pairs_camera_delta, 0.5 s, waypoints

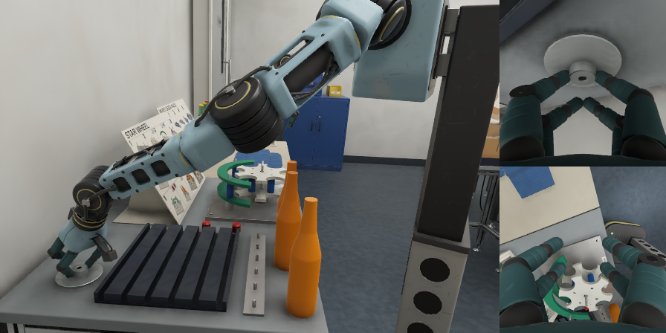R 121 -161 1307, -1 95 30, 93 12 -36, 45, tips 19 -31 131, 19 31 131, -19 31 131, -19 -31 131. L -374 202 739, -46 73 51, -54 22 -81, 25, tips 19 20 131, 19 -21 131, -19 -7 127, -19 8 127. Base. Camera 426, 4 -96 -29

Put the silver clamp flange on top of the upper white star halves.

R: position x=-1 y=+0 z=+0 rotation rx=+0.0 ry=+0.0 rz=+0.0 grip=+1 thumb thumb_x=+0 thumb_y=+0 thumb_z=+0 middle middle_x=+0 middle_y=+0 middle_z=+0 ring ring_x=+0 ring_y=-1 ring_z=+0 | L: position x=+38 y=-56 z=+24 rotation rx=-0.5 ry=+7.3 rz=+2.0 grip=-14 thumb thumb_x=+0 thumb_y=-3 thumb_z=+0 index index_x=+0 index_y=+5 index_z=-1 middle middle_x=+0 middle_y=-9 middle_z=+3 ring ring_x=+0 ring_y=+9 ring_z=+3 | base forward=+0 left=+0 turn_left=+0.0
